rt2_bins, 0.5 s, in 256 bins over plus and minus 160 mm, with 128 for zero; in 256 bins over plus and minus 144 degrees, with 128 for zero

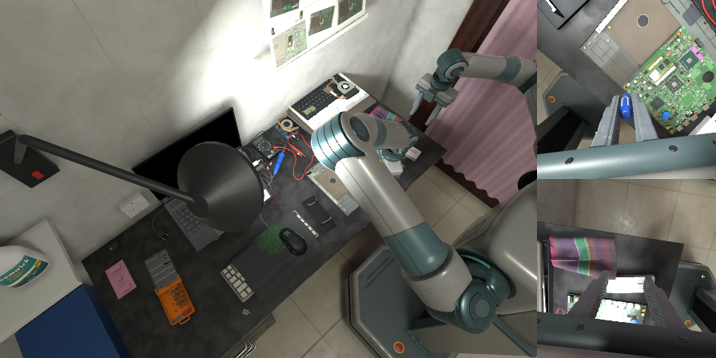R 497 -347 147, 0 0 -100, -100 1 0, 60. L 433 -30 120, 0 0 -100, 78 -63 0, 19. Base. Camera 252 577 1131, 39 -27 -88, -65 -76 -5

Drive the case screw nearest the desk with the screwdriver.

0 128 128 128 128 128 128 135 128 129 126 128 128 128 255 128 128 128
